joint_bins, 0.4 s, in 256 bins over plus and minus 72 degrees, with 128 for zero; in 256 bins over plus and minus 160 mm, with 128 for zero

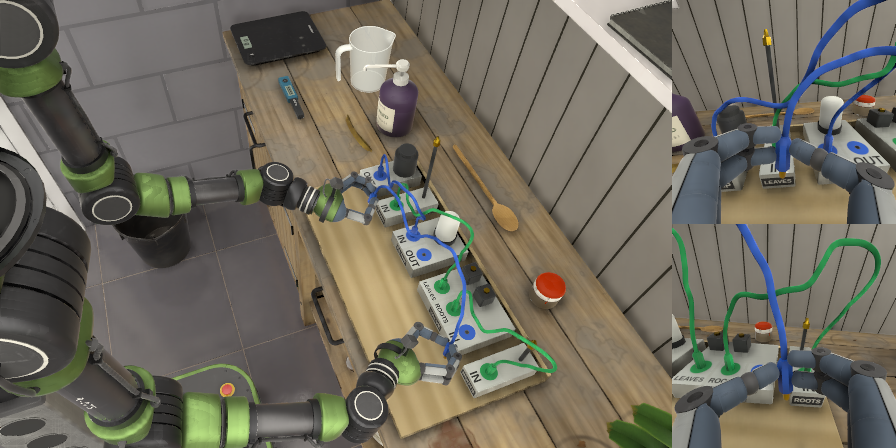R joints 12 -4 78 85 -52 -11, 620 -217 145, 99 1 -17, 4 -99 17, 8, tips 0 -13 129, 12 12 131, -12 14 131. L joints 3 -4 78 88 -43 -11, 626 169 147, 99 -1 -16, -3 -98 -17, 8, tips 0 13 129, 12 -11 131, -12 -13 131. Torso joints 840. Base. Camera 259 -512 1099, 21 54 -81, 94 -35 2

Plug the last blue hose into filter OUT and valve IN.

119 142 107 148 132 110 0 128 128 128 128 128 128 128 128 128 107 144 104 165 141 97 0 128 128 128 128 128 128 128 128 128 128 128 128 128
